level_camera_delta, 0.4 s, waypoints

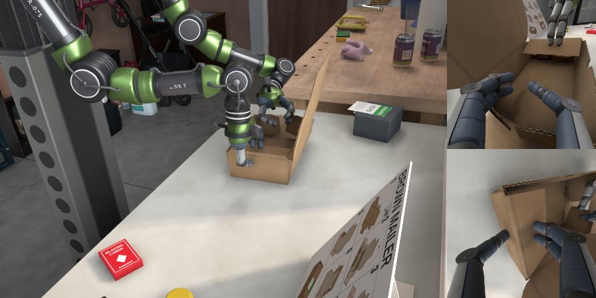R 35 530 912, 24 86 46, 39 -52 76, 38, tips 0 -28 144, 12 27 146, -12 28 146. L 131 528 1093, 15 28 -95, -96 26 -8, 22, tips 0 19 143, 12 -21 145, -12 -21 144. Base. Camera 607, -4 49 87, 100 8 0

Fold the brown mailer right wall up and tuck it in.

R500501500500500500496t500503500i500499500m500499500 L498501500499500500516t500509503i500493502m500494502 B500500500
